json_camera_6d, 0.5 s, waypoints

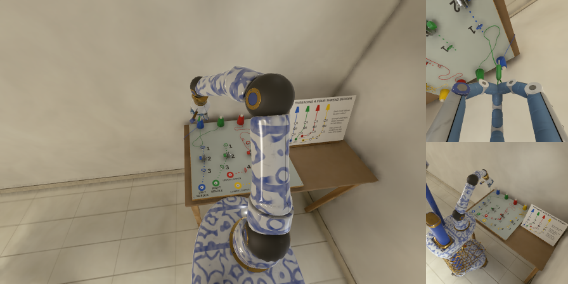R -64 -150 821, -6 23 97, -60 -79 14, 0, tips 0 -6 135, 7 4 135, -6 4 136. Base. Head -6 51. Camera 1596, 0 -62 -78
{"arm": {"position": [-0.064, -0.150, 0.821], "rotation": [-0.798, 0.574, -0.184, -0.600, -0.787, 0.144], "gripper": 0.000, "thumb": [0.000, -0.006, 0.135], "index": [0.007, 0.004, 0.135], "middle": [-0.006, 0.004, 0.136]}, "base": [0.000, 0.000, 0.000], "head": [-0.113, 0.897]}

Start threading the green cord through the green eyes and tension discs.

{"arm": {"position": [0.002, -0.139, 0.971], "rotation": [-0.403, 0.828, -0.390, -0.914, -0.382, 0.134], "gripper": 0.001, "thumb": [0.000, 0.001, 0.130], "index": [-0.002, -0.001, 0.129], "middle": [0.004, -0.003, 0.128]}, "base": [0.000, 0.000, 0.000], "head": [-0.111, 0.897]}
